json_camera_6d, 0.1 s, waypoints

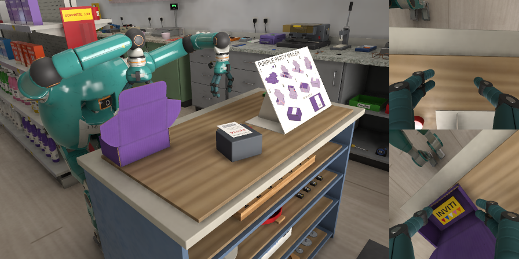R -196 -94 1103, 3 91 42, 99 -8 9, 81, tips 0 -50 145, 12 49 147, -12 48 147. L 134 -180 1400, 6 91 40, 74 -31 60, 73, tips 0 46 146, 12 -45 147, -12 -44 147. Base. Camera 513, -5 -91 -41
{"right": {"position": [-0.196, -0.094, 1.103], "rotation": [-0.116, -0.410, 0.905, 0.993, -0.075, 0.093], "gripper": 0.081, "thumb": [0.000, -0.050, 0.145], "index": [0.012, 0.049, 0.147], "middle": [-0.012, 0.048, 0.147]}, "left": {"position": [0.134, -0.180, 1.400], "rotation": [-0.674, -0.260, 0.691, 0.736, -0.313, 0.600], "gripper": 0.073, "thumb": [0.000, 0.046, 0.146], "index": [0.012, -0.045, 0.147], "middle": [-0.012, -0.044, 0.147]}, "base": [0.000, 0.000, 0.000]}

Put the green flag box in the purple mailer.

{"right": {"position": [-0.195, -0.093, 1.103], "rotation": [-0.123, -0.401, 0.908, 0.992, -0.079, 0.100], "gripper": 0.081, "thumb": [0.000, -0.049, 0.145], "index": [0.012, 0.049, 0.147], "middle": [-0.012, 0.049, 0.147]}, "left": {"position": [0.135, -0.179, 1.400], "rotation": [-0.675, -0.261, 0.691, 0.736, -0.312, 0.601], "gripper": 0.074, "thumb": [0.000, 0.046, 0.146], "index": [0.012, -0.045, 0.147], "middle": [-0.012, -0.045, 0.147]}, "base": [0.008, 0.032, 0.004]}
